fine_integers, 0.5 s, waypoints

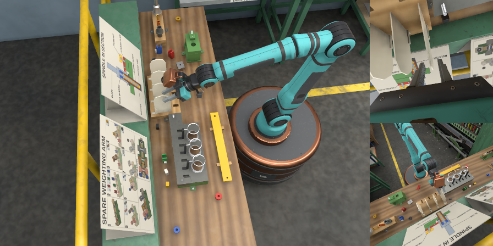R 644 -233 993, 75 -34 -57, 41 91 0, 32. Camera 975 459 2227, -24 -38 -89, -85 53 0
64369,-23301,99263,4590,21356,-2393,3177

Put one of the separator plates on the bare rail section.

68253,-25013,97863,4633,21425,-2399,3177
